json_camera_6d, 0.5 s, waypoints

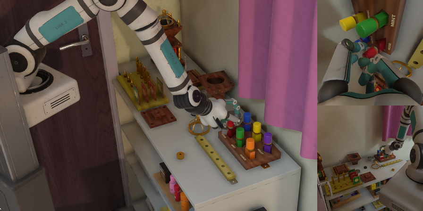R 245 56 1738, 63 33 71, -71 -13 69, 31, tips 0 -26 147, -22 7 87, -9 -14 111, -15 22 147, -39 -13 146. Base. Camera 1115, -8 -83 -55
{"arm": {"position": [0.245, 0.056, 1.738], "rotation": [-0.318, 0.936, -0.149, -0.710, -0.131, 0.692], "gripper": 0.031, "thumb": [0.000, -0.026, 0.147], "index": [-0.022, 0.007, 0.087], "middle": [-0.009, -0.014, 0.111], "ring": [-0.015, 0.022, 0.147], "little": [-0.039, -0.013, 0.146]}, "base": [0.000, 0.000, 0.000]}

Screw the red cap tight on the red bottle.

{"arm": {"position": [0.249, 0.057, 1.736], "rotation": [0.070, 0.970, -0.232, -0.940, 0.142, 0.311], "gripper": 0.033, "thumb": [0.000, -0.026, 0.147], "index": [-0.020, 0.007, 0.093], "middle": [-0.012, -0.016, 0.105], "ring": [-0.015, 0.021, 0.147], "little": [-0.039, -0.013, 0.146]}, "base": [0.000, 0.000, 0.000]}
